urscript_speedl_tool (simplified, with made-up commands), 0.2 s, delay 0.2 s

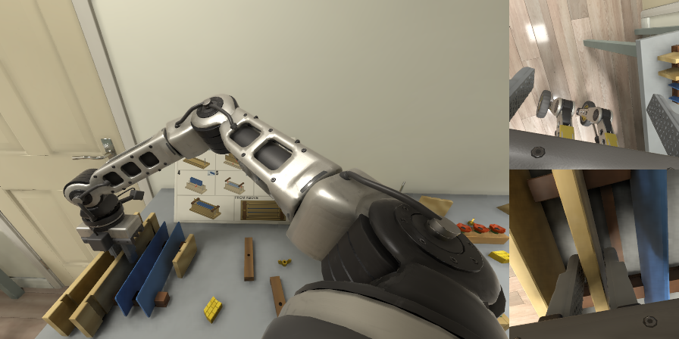R -322 414 302, 0 100 0, 100 0 -3, 21. L -458 175 -129, -11 93 34, 43 -26 87, 110. Base. Head -56 29. Camera 1324, 0 48 88, 100 0 0

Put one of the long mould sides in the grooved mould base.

right: speedl(in_tool([0.000, 0.000, 0.000, 0.00, 0.00, 0.00]), a=5)
right: rq_move(207)
left: speedl(in_tool([0.000, 0.000, 0.000, 0.00, 0.00, 0.00]), a=5)
left: rq_move(0)
set_base([0.000, 0.000, 0.00])
set_head([0.00, 0.00])
